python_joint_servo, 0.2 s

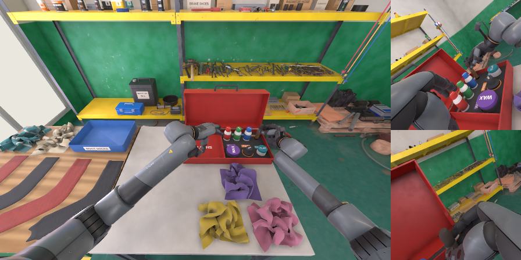R joints 18 45 -26 75 6 -14 120, 729 -364 924, 66 59 -47, 67 -75 -1, 14, tips 17 32 123, 25 64 124, 6 61 124, -14 43 56. L joints 30 19 -40 104 31 -52 6, 594 -75 975, 24 -28 -93, -60 71 -37, 96, tips 17 13 122, 29 -106 123, 6 -107 125, -18 -107 121. Torso joints 700. Base. Head 0 42. Camera 134 0 1462, 74 0 -67, 0 -100 0
right.servo_j([0.310, 0.786, -0.458, 1.314, 0.097, -0.251, 2.095])
right.gripper.move(0.014)
right.move_thumb(0.017, 0.032, 0.123)
right.move_index(0.025, 0.064, 0.124)
right.move_middle(0.006, 0.061, 0.124)
right.move_ring(-0.014, 0.043, 0.056)
left.servo_j([0.521, 0.335, -0.690, 1.811, 0.535, -0.905, 0.099])
left.gripper.move(0.096)
left.move_thumb(0.017, 0.013, 0.122)
left.move_index(0.029, -0.106, 0.123)
left.move_middle(0.006, -0.107, 0.125)
left.move_ring(-0.018, -0.107, 0.121)
torso.move(0.700)
base.move(0.000, 0.000, 0.000)
head.move(0.001, 0.734)

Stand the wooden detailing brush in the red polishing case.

right.servo_j([0.311, 0.782, -0.457, 1.309, 0.096, -0.248, 2.093])
right.gripper.move(0.001)
right.move_thumb(0.018, 0.047, 0.119)
right.move_index(0.024, 0.056, 0.122)
right.move_middle(0.006, 0.056, 0.122)
right.move_ring(-0.013, 0.043, 0.057)
head.move(-0.001, 0.734)
